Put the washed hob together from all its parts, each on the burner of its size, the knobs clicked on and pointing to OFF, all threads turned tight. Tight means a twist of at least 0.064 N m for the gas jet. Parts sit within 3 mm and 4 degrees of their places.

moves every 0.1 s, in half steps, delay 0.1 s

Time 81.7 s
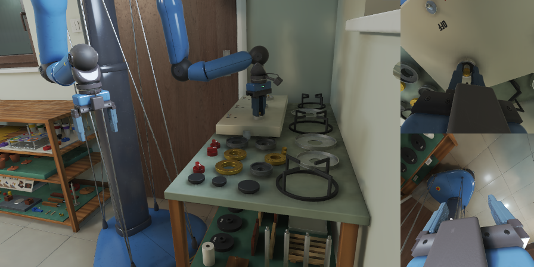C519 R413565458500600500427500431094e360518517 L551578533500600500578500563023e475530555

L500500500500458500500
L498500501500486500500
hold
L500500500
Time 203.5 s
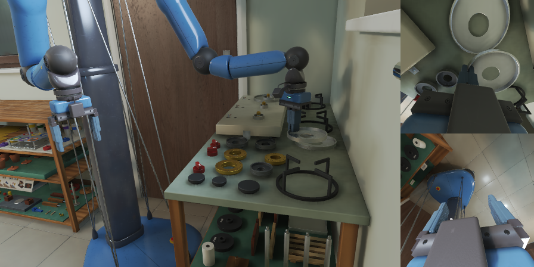C519 R405565439500600500427500432094e354518499 L569577480500600499544499410003e499520517

L491456596501506502500
L491464599502506499500
L489474603502508499500
L490482604501510502500
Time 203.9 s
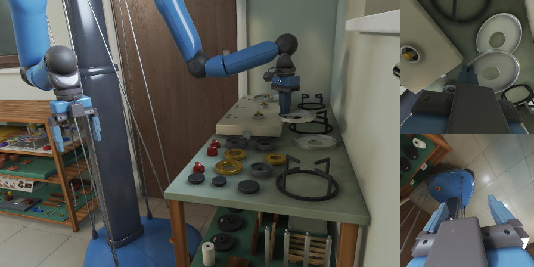C519 R405565439500600500427500432094e354518499 L567568501501600499540499408003e493524526

L490492604501510502500
L490498604500508500500
L491500606500508500500
L491500606502508499500
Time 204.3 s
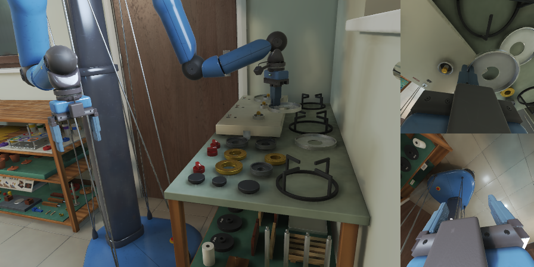C519 R405565439500600500427500432094e354518499 L564567524500600499533499406003e488526534

L490500604502508499500
L488500605500508500500
L488500605501508502500
L490498604503508500500
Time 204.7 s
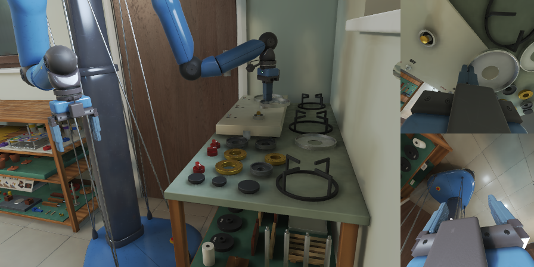C519 R405565439500600500427500432094e354518499 L562567548500600499527499404003e485527540

L491498603502508499500
L491500603500508500500
L490500602500508500500
L491498596500508500500
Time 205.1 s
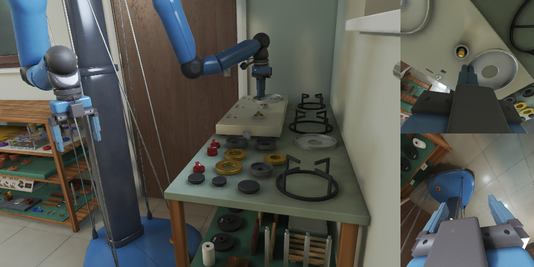C519 R405565439500600500427500432094e354518499 L559567574500600499520499402003e486526547

L493500582500506500500
L493502565502506499500
L497506547
L497510530
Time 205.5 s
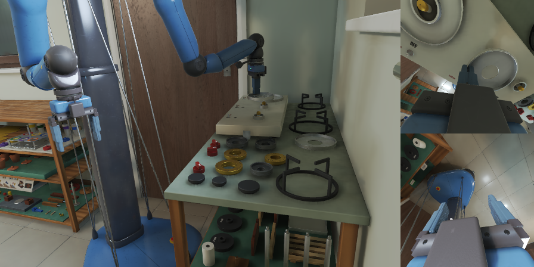C519 R405565439500600500427500432094e354518499 L558567588500600500516500401003e488525551

L497510517
L500510507
L501506502
hold
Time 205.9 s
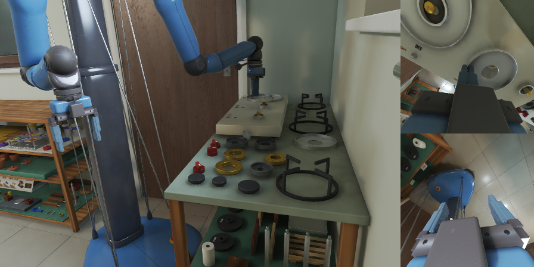C519 R405565439500600500427500432094e354518499 L558570591500600500516500401003e489525553

hold
L506504495498500501500
L515510489
L521514487
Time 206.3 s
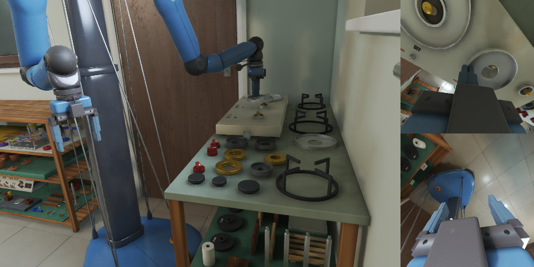C519 R405565439500600500427500432094e354518499 L559571590500600500516500401003e489525553

L519516489
L512514493500500500500
L506512495
L502512499
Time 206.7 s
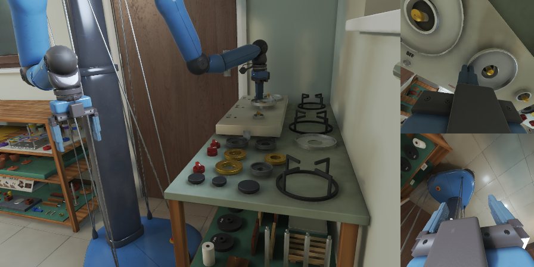C519 R406565439500600500427500432094e354518499 L562574588499600500516500401003e491524553

L500512500
L500510500
L499508498
L499506498
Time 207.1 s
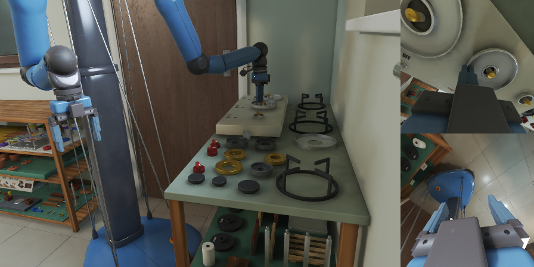C519 R405565439500600500427500432094e354518499 L562577588500600500516500401003e491524552

hold
hold
hold
L500502500
L500508500
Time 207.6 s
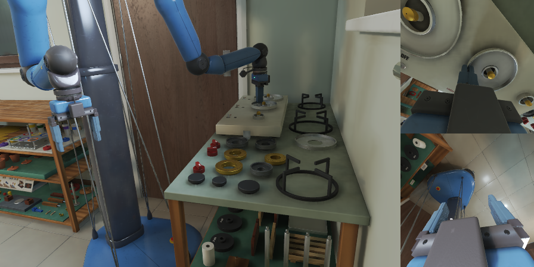C519 R405565439500600500427500432094e354518499 L562578588500600500516500401003e491524552

L500510500
L498508501500500500513
L498504501
hold
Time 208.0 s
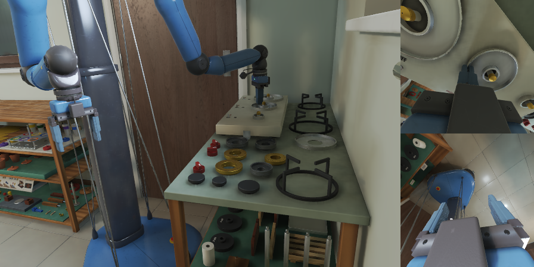C519 R405565439500600500427500432094e354518499 L562580588500600500516500401008e491524552

hold
hold
hold
L502488499
L502474496
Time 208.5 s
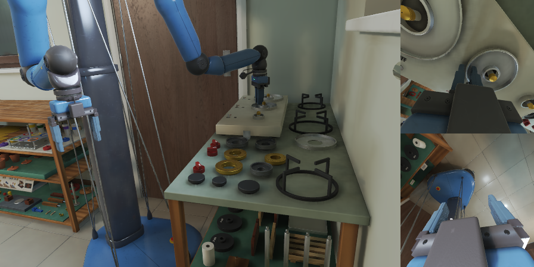C519 R405565439500600500427500432094e354518499 L562579588500600500516500401016e491524552

L504464485
L504462472
L508472460500496500500
L513488446500492500506
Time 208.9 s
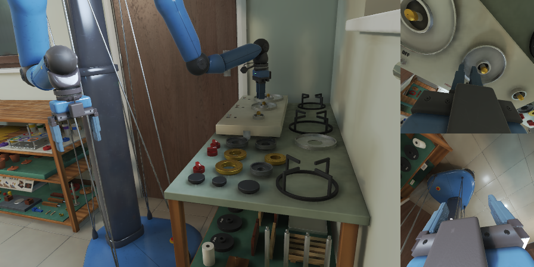C519 R405565439500600500427500432094e354518499 L563572584500600500516500401016e491524551

L517496428500490500500
L521498410498488501500
L523500403498488501500
L525500402500490500500
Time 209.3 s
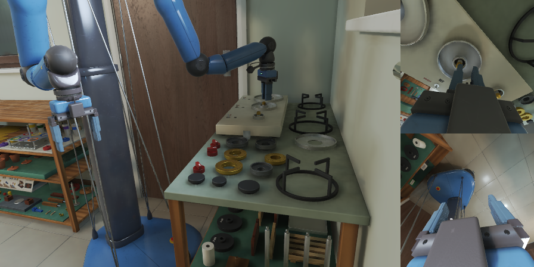C519 R405565439500600500427500432094e353518499 L567571567499600500525500403022e491525547

L522500402500490500500
L522500402499488498500
L523500403499488498500
L522498402498490501500
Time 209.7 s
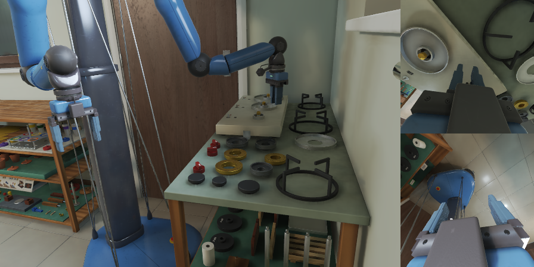C519 R405565439500600500427500432094e353518499 L572572545500600500533500406022e493525541

L522498402498490501500
L524500401499488498500
L523506403499486498500
L523510403500486500500
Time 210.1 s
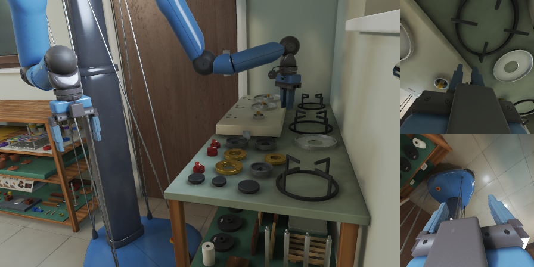C519 R405565439500600500427500432094e353518499 L578572523500600500541500409022e498523534

L520524409498490501500
L518536420497494500500
L515544442499496498500
L510544463499496498500
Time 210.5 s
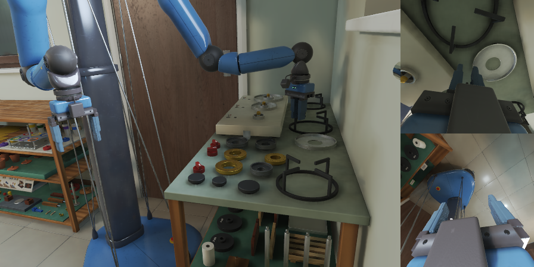C519 R405565439500600500427500432094e353518499 L582578504499600500548500412022e505519526

L504536482
L502522496
L498510501
hold
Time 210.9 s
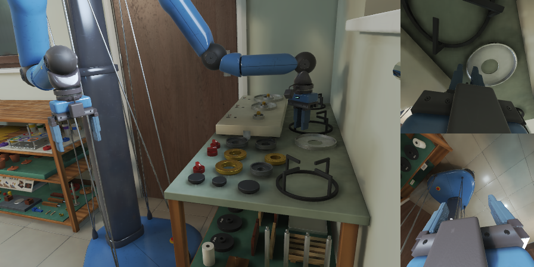C519 R405565439500600500427500432094e354518499 L583585500500600499549500413022e507517524

L500500500
hold
L500500500
L500508500
L500518500
L500526500503500500500
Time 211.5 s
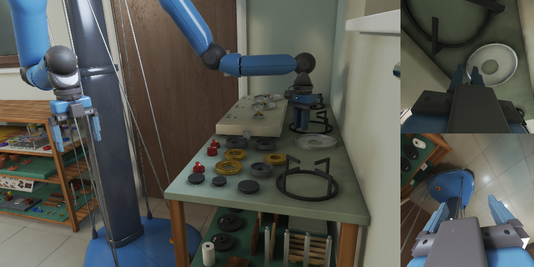C519 R405565439500600500427500432094e354518499 L583586500500600499549499413022e507517524

L499532498
L499528498
L500520500
hold
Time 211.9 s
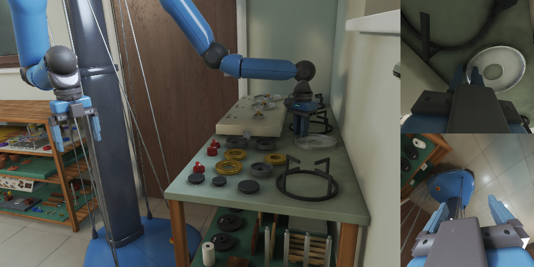C519 R405565439500600500427500432094e354518499 L583593500500600501549501413022e509516523

L500502500
L500500500500500500478
hold
hold
hold
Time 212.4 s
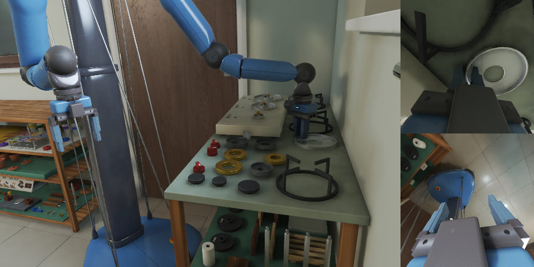C519 R405565439500600500427500432094e354518499 L583594500500600501549501413022e509516523

hold
hold
hold
hold
L500486500
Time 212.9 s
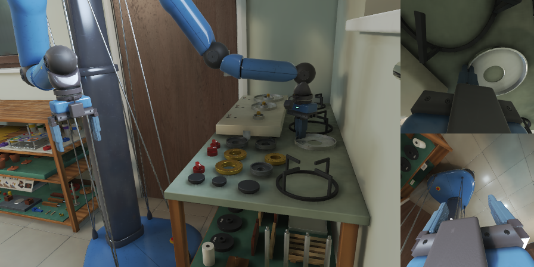C519 R405565439500600500427500432094e354518499 L583594500500600500549501413003e509516523

L500470500
L500444500499500498500
L500422500
L498412501
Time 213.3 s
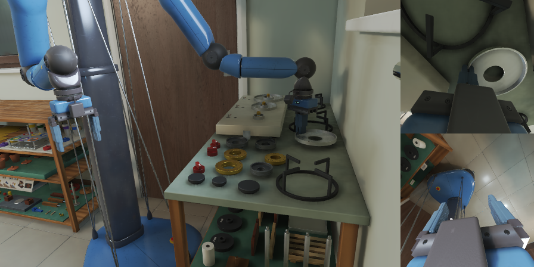C519 R406565439500600500427500432094e354518499 L583585500500600500549500413003e507517524

L496414505
L493436510498502501500
L489462518498504501500
L482480530500510500500
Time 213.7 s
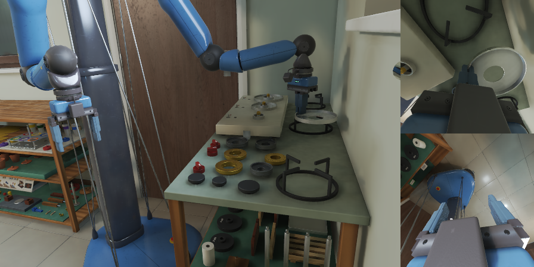C519 R405565439500600500427500432094e354518499 L582570501500600500548500412003e506518525

L477488539500518500500
L465494558500526500500
L454498576500530500500
L447500583500530500500
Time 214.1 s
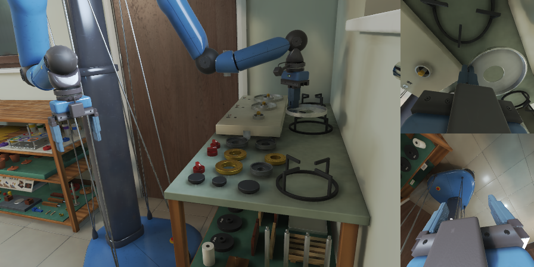C519 R406565439500600500427500432094e354518499 L577567510500600500536500407003e500522529

L447500586500532500500
L448500588500532500500
L447500586500532500500
L449500582500532500500
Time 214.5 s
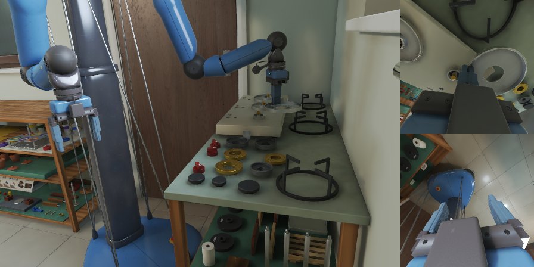C519 R405565439500600500427500432094e354518499 L565567529500600499512499401003e487527536

L452500580501530502500
L462500563501524502500
L473500545500518500500
L482500530502514499500
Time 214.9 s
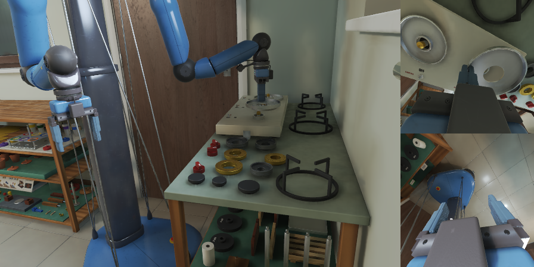C519 R405565439500600500427500432094e354518499 L555567546500600499490499401003e478529539

L488502521500512500500
L490508517
L489512518
L492512513
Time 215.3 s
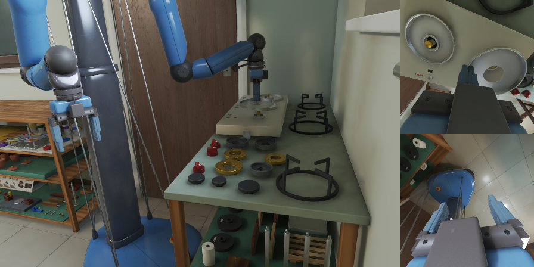C519 R405565439500600500427500432094e354518499 L551568552500600499481499402003e474529540

L496510505
L498506501
hold
L500498500
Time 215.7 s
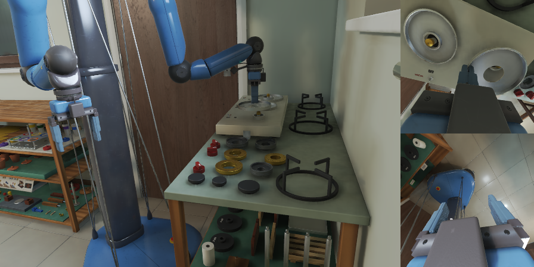C519 R405565439500600500427500432094e354518499 L550570553500600499482499402003e474529540

hold
L502498499
L505504494
L509512486
L513518481500500500500
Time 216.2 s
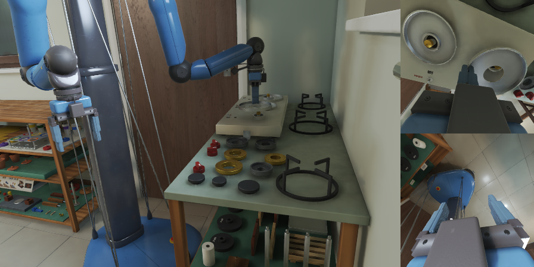C519 R405565439500600500427500432094e354518499 L551571552500600499482499402003e474529540

L513522481
L509518486
L505514494500500500500
L502512499
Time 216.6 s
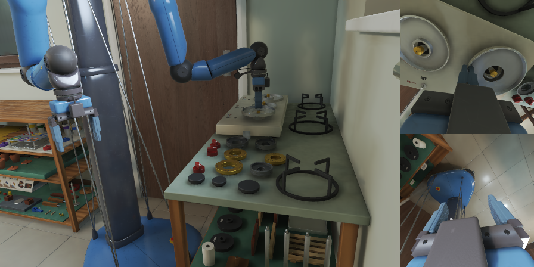C519 R405565439500600500427500432094e354518499 L554575549500600500482500402003e475529539

L500512500
L497512500
L497510500
L500504500
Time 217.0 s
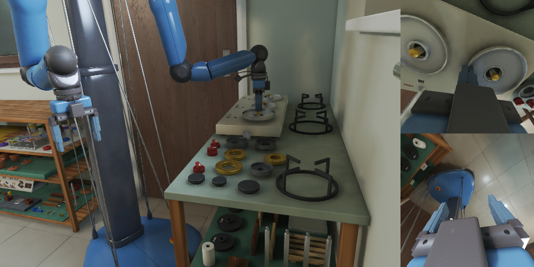C519 R405565439500600500427500432094e354518499 L553579549500600500482500402003e475529539

L500500500
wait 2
L500502500
L500508500
L500510500
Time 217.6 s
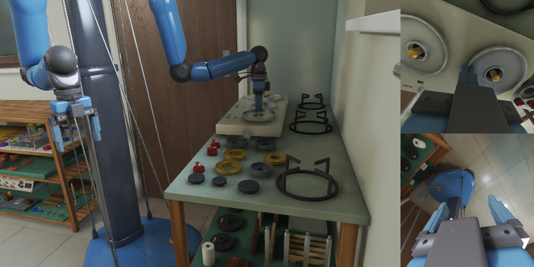C519 R405565439500600500427500432094e354518499 L554579549500600500482500402003e475529539

L500510500500500500513
hold
hold
hold
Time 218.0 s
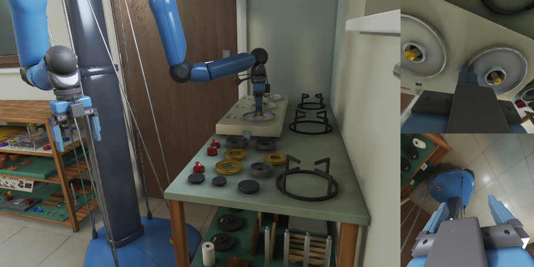C519 R405565439500600500427500432094e354518499 L554581549500600500482500402003e475529539

hold
hold
hold
hold
L500486500
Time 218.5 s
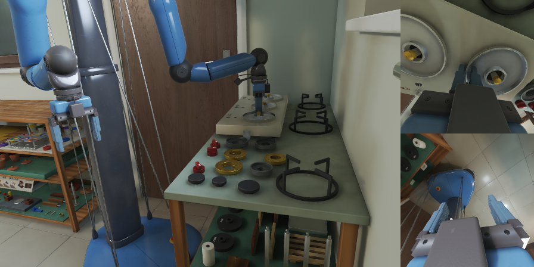C519 R405565439500600500427500432094e354518499 L554581549500600500482500402016e475529539

L499468498
L498452491
L496444478500502500540
L491458450500502500540
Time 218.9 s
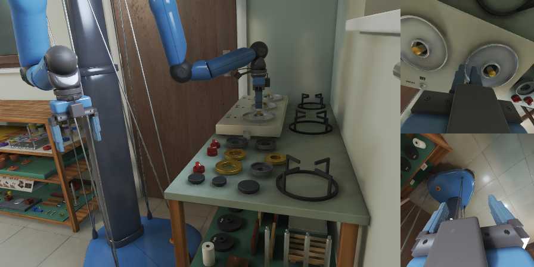C519 R405565439500600500427500432094e354518499 L553573547500600500481500402016e475529539

L486478423500504500540
L483492406500504500540
L480498395500504500540
L481502393498504501540
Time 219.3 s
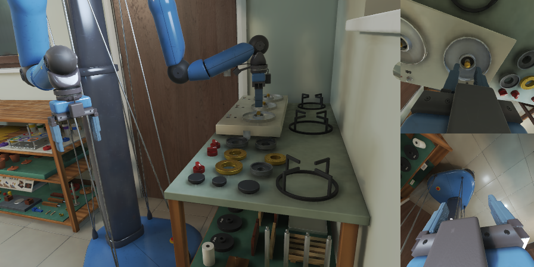C519 R405565439500600500427500432094e353518499 L550569530500600501479501402043e473530537

L481506393498504501527
L481508393500504500500
L481510393500506500500
L482512391498506501500
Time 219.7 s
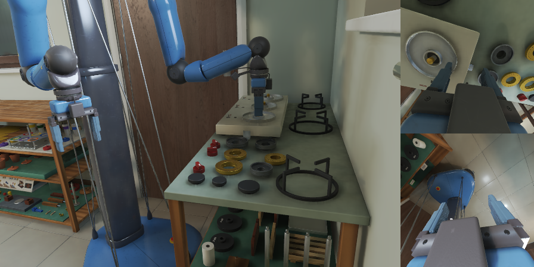C519 R405565439500600500427500432094e353518499 L545570503500600501474501403077e473529533

L482514391497504500500
L482514391497504500500
L482514394498506501500
L484514393
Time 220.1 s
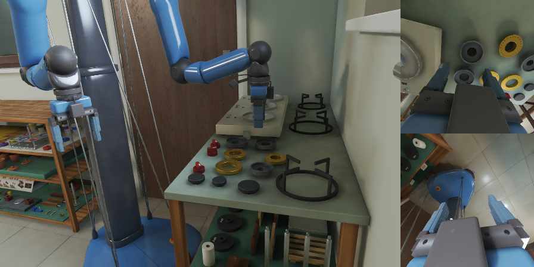C519 R405565439500600500427500432094e353518499 L541573479500600501471501404077e478528526

L484516393497504500500
L482516391497506500500
L481514393
L482514394500504500500
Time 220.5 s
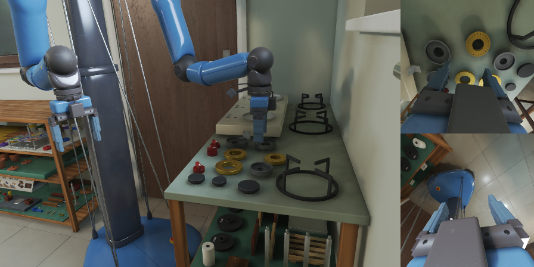C519 R405565439500600500427500432094e353518499 L537577455500600500468500405077e483525514

L483514396500506500500
L485516412
L488518432497502500500
L495520459
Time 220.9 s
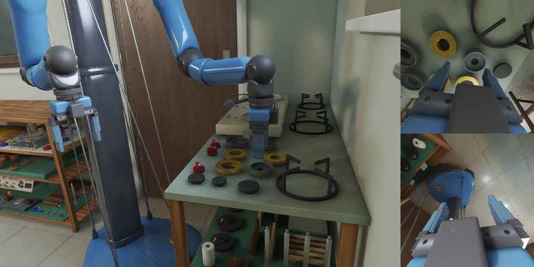C519 R405565439500600500427500432094e353518499 L533581436500600501465501406077e487519501

L500516483
L499510496
hold
hold
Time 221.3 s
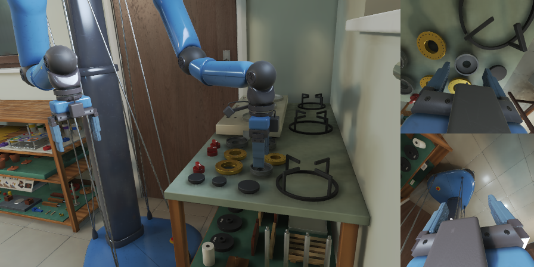C519 R405565439500600500427500432094e353518499 L533583434500600500465500406077e488518500

hold
L500510500
L500522503
L500530503
L501532502
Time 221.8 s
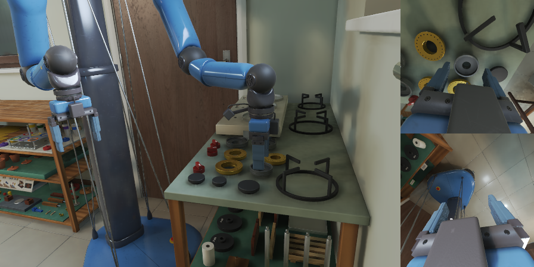C519 R405565439500600500427500432094e354518499 L533587434500600500465500406077e488517499

L500528500
L498524501
L498514501
hold
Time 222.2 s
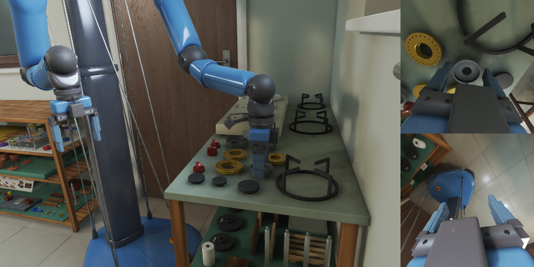C519 R405565439500600500427500432094e354518499 L533592434500600500465500406077e489517499

hold
L500500500500500500460
L500500500500500500460
L500498500500500500460
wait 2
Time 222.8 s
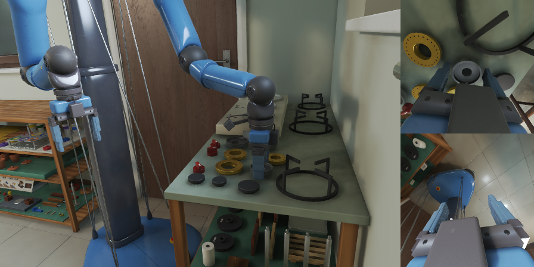C519 R405565439500600500427500432094e354518499 L533593434500600500465500406077e489517499

L500500500500500500460
L500500500500500500490
L500500500500500500490
L500500500500500500490
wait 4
L501486504
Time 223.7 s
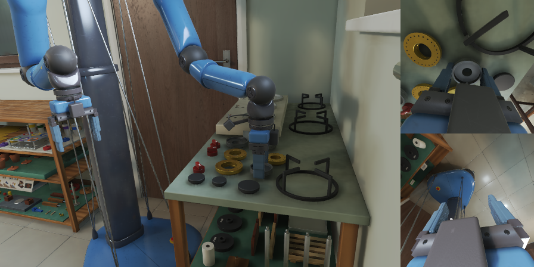C519 R405565439500600500427500432094e354518499 L533593434500600500465500406063e489517499

L503470510
L507450527500502500500
L513432545
L517426560501502502500
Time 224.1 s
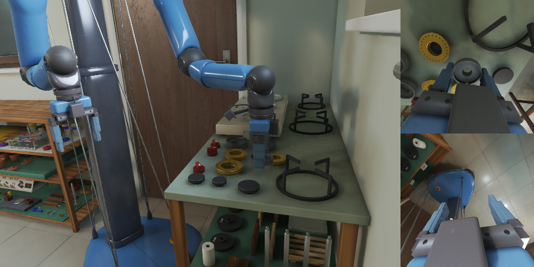C519 R405565439500600500427500432094e354518499 L534584438500600500464500407063e487519502

L518426569
L521434579502502499500
L523446589502504499500
L527464597501504502500
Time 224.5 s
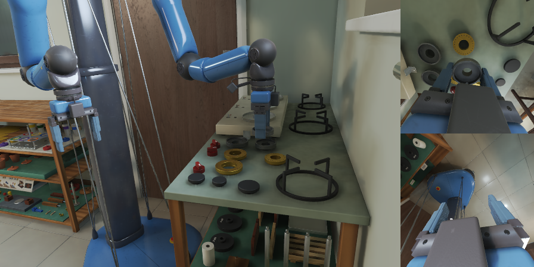C519 R405565439500600500427500432094e354518499 L538569454501600500462500407063e485523512

L527478601501504502500
L527490601
L528498603502504499500
L528500603502504499500
